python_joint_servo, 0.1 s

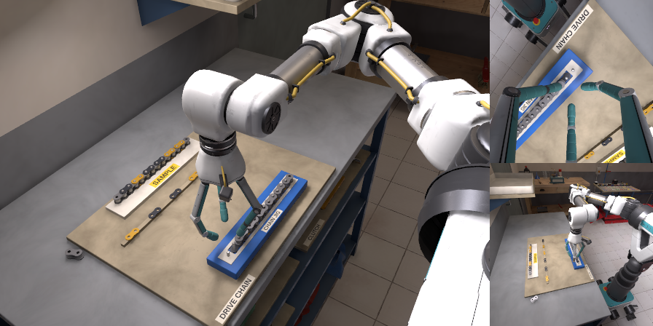R joints 103 46 -90 136 98 -90 78, 437 -105 72, -1 0 -100, 98 21 -1, 41, tips 0 -27 200, 23 13 200, -23 14 199. Torso joints 273. Base. Camera 104 314 694, 43 -63 -65, -84 -54 -3
arm.servo_j([1.802, 0.805, -1.563, 2.375, 1.712, -1.578, 1.364])
arm.gripper.move(0.041)
arm.move_thumb(0.000, -0.027, 0.200)
arm.move_index(0.023, 0.013, 0.200)
arm.move_middle(-0.023, 0.014, 0.199)
torso.move(0.273)
base.move(0.000, 0.000, 0.000)

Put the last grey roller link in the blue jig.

arm.servo_j([1.795, 0.714, -1.574, 2.258, 1.691, -1.576, 1.110])
arm.gripper.move(0.040)
arm.move_thumb(0.000, -0.027, 0.199)
arm.move_index(0.023, 0.014, 0.200)
arm.move_middle(-0.024, 0.014, 0.199)
torso.move(0.274)
